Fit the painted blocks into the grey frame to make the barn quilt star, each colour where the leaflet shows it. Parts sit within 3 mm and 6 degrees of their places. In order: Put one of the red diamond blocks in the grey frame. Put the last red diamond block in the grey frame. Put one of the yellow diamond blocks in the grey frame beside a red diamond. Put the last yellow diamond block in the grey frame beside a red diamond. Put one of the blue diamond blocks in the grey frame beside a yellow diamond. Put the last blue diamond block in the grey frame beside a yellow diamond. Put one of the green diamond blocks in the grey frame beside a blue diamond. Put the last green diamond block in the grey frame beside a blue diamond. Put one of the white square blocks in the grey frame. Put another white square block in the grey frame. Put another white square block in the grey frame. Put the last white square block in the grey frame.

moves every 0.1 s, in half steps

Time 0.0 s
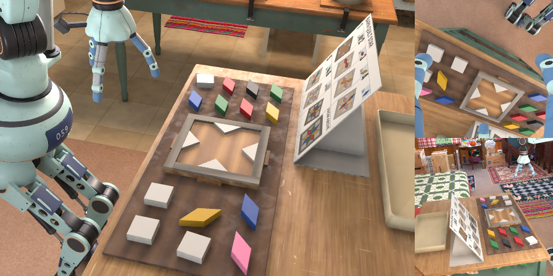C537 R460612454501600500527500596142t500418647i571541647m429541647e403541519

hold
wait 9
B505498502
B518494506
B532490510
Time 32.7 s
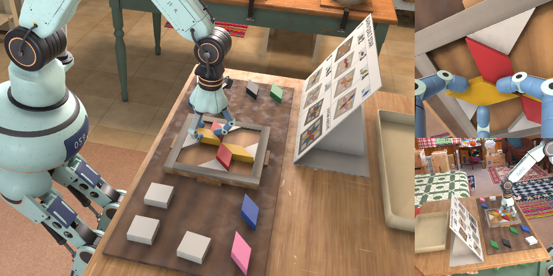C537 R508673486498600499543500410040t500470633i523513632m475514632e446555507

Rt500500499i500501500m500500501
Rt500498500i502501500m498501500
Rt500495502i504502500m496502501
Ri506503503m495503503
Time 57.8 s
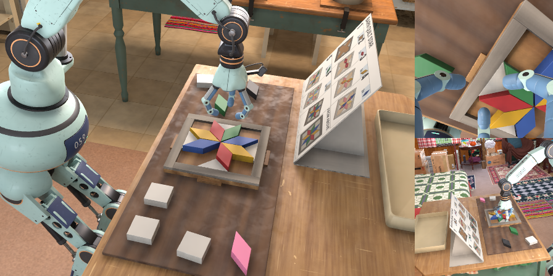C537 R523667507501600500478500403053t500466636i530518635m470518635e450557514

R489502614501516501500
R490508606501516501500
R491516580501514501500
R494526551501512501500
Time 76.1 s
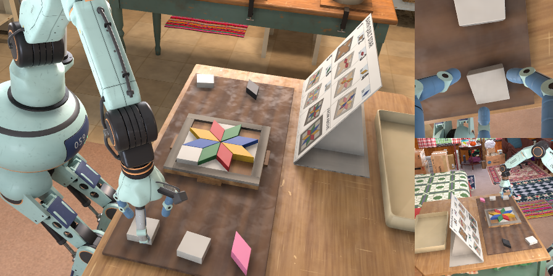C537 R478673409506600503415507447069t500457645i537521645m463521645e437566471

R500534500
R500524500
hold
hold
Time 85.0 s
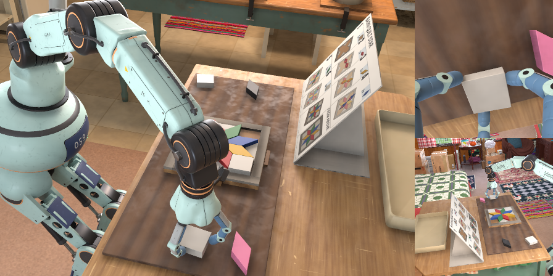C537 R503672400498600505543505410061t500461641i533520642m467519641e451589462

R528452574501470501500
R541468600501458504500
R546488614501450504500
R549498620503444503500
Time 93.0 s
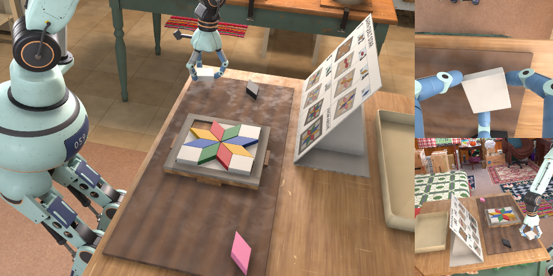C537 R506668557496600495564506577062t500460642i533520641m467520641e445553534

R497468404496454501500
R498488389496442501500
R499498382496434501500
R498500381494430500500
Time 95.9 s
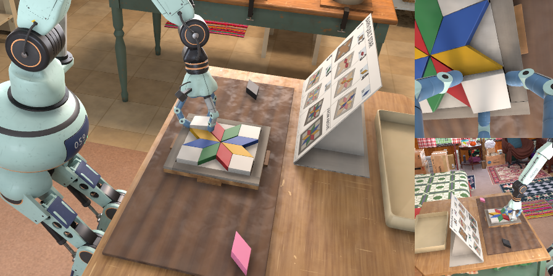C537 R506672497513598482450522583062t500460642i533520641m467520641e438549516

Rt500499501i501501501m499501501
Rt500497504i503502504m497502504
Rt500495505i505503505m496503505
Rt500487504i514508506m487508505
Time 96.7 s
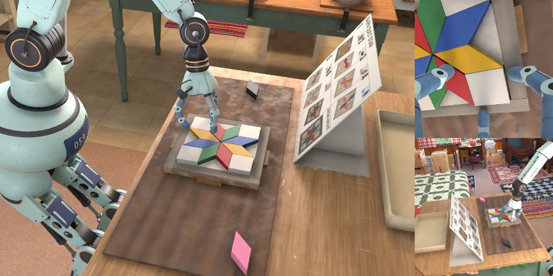C537 R506670497513598482449522583085t500447647i541522647m454525647e437548516

Ri518511500m489507500
Ri516511500
Ri514511500m501501500
R497508500i514512500m508496500
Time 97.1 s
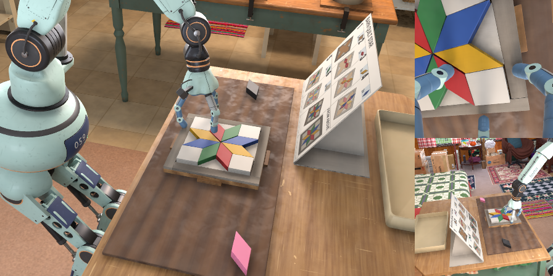C537 R506670497512598482449521583096t500447647i546524646m445532647e438548516

R496502498m509495500
R496484498i512512500
R497458500501500499500i500502500
R481428503505500503500i490494500
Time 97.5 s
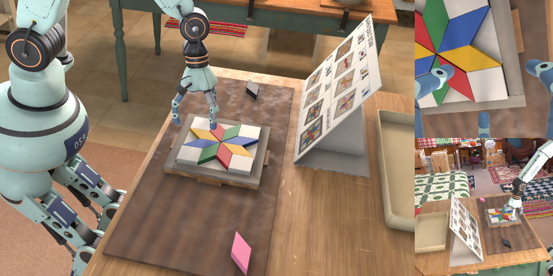C537 R505666497512598482449521583101t500447647i558535647m453527647e434547516

R460412509510500505500i488491500
R431418516512500508500
R407434522514500509500
R398448524515500511500
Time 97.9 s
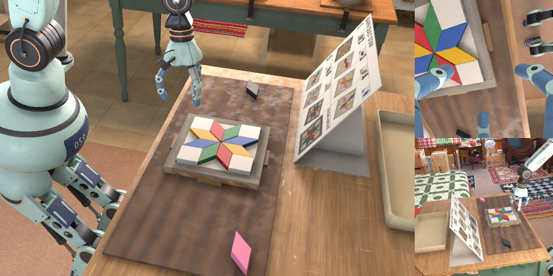C537 R491649500508599491448512585091t500447647i547527647m453527647e415539519

R404460522515500511500
R425472518512500511500
R450480513508500509500
R476490506505500506500
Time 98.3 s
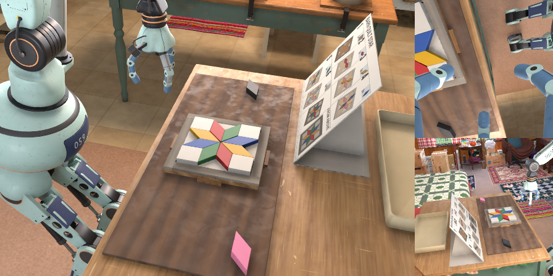C537 R474642504502600499448502585091t500447647i546527647m453527647e400537522

R493498501
hold
hold
hold
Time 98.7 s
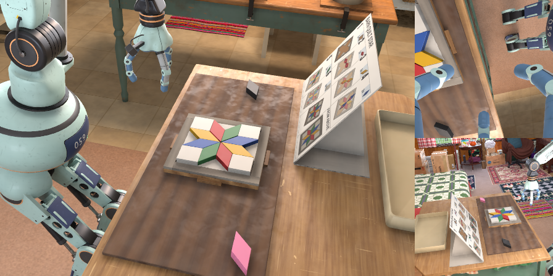C537 R473642504500600500448500585091t500447647i546527647m453527647e400537522

hold
hold
hold
hold
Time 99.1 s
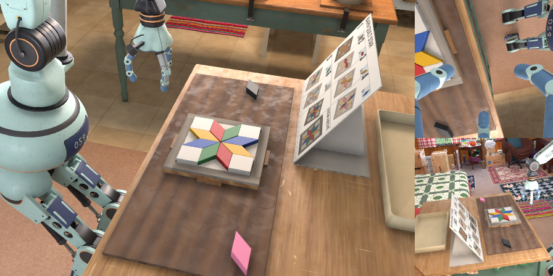C537 R473642504500600500448500585091t500447647i546527647m453527647e400537522

hold
hold
hold
hold
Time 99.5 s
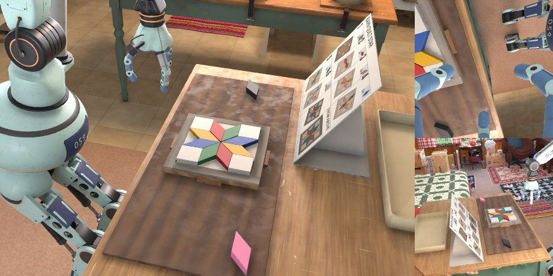C537 R474642504500600500448500585091t500447647i546527647m453527647e400537522

done
